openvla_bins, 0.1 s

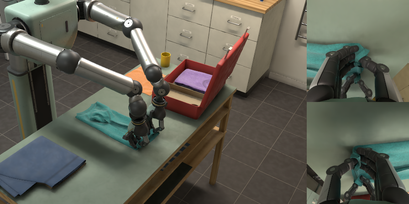R -65 191 1756, 0 72 69, -82 -39 41, 1, tips 0 -8 142, 23 6 144, 0 11 145, -23 6 144. L -3 139 1833, -17 86 48, 82 40 -41, 1, tips 0 6 141, 23 -7 144, 0 -12 145, -23 -6 144. Base. Camera 1190, 5 -82 -58

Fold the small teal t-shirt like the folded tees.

128 128 128 128 128 128 0 128 128 128 128 128 128 128 127 128 128 128 128 128 128 128 128 128 128 0 128 128 128 128 128 128 128 129 128 128 129 128 128 128 128
